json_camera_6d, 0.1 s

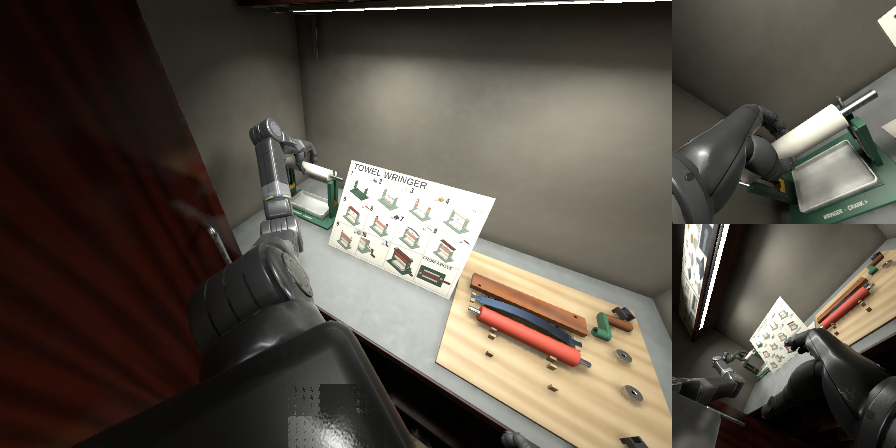R 196 313 261, -68 -53 51, 73 -47 49, 96, tips 15 -12 123, 21 106 124, 4 106 125, -13 107 122, -28 104 102. L -102 -210 831, 14 58 80, -53 72 -44, 33, tips 15 -22 124, 22 -70 125, 6 -70 125, -10 -43 56, -22 -42 51. Base. Head 63 41. Camera 588, 0 -75 -66
{"right": {"position": [0.196, 0.313, 0.261], "rotation": [0.018, -0.704, -0.710, 0.732, -0.474, 0.489], "gripper": 0.096, "thumb": [0.015, -0.012, 0.123], "index": [0.021, 0.106, 0.124], "middle": [0.004, 0.106, 0.125], "ring": [-0.013, 0.107, 0.122], "little": [-0.028, 0.104, 0.102]}, "left": {"position": [-0.102, -0.210, 0.831], "rotation": [0.834, 0.367, -0.413, -0.534, 0.725, -0.436], "gripper": 0.033, "thumb": [0.015, -0.022, 0.124], "index": [0.022, -0.070, 0.125], "middle": [0.006, -0.070, 0.125], "ring": [-0.010, -0.043, 0.056], "little": [-0.022, -0.042, 0.051]}, "base": [0.000, 0.000, 0.000], "head": [1.100, 0.720]}

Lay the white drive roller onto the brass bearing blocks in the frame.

{"right": {"position": [0.196, 0.313, 0.260], "rotation": [0.020, -0.703, -0.711, 0.732, -0.474, 0.489], "gripper": 0.096, "thumb": [0.015, -0.012, 0.123], "index": [0.021, 0.106, 0.124], "middle": [0.004, 0.106, 0.125], "ring": [-0.013, 0.107, 0.122], "little": [-0.028, 0.104, 0.102]}, "left": {"position": [-0.102, -0.207, 0.834], "rotation": [0.834, 0.367, -0.412, -0.534, 0.725, -0.435], "gripper": 0.018, "thumb": [0.020, -0.065, 0.105], "index": [0.021, -0.048, 0.117], "middle": [0.005, -0.050, 0.116], "ring": [-0.010, -0.043, 0.056], "little": [-0.022, -0.042, 0.051]}, "base": [0.000, 0.000, 0.000], "head": [1.099, 0.720]}
